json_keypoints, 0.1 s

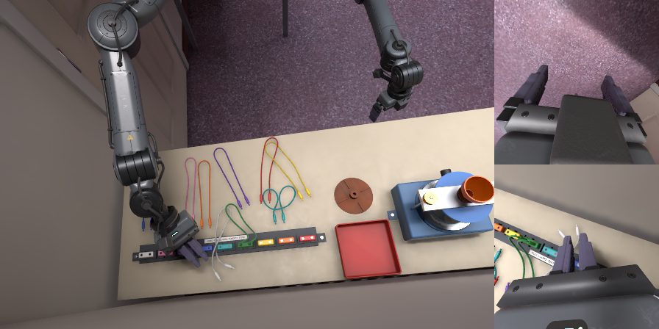R 648 -626 857, 70 14 -70, 19 -98 0, 14. L 444 130 629, 0 0 -100, 0 -100 0, 94. Base. Camera 791 -454 1638, -37 5 -93, 43 89 -12
{"right": {"points": [563.9, -642.7, 941.1, 644.7, -610.0, 856.9, 651.0, -642.9, 856.9]}, "left": {"points": [444.2, 129.7, 749.2, 444.2, 72.7, 629.2, 444.2, 186.7, 629.2]}, "base": [0.0, 0.0, 0.000]}

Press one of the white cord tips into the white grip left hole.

{"right": {"points": [586.2, -637.9, 919.0, 667.0, -605.3, 834.8, 673.4, -638.2, 834.9]}, "left": {"points": [444.8, 130.2, 749.1, 444.8, 73.2, 629.1, 444.8, 187.2, 629.1]}}
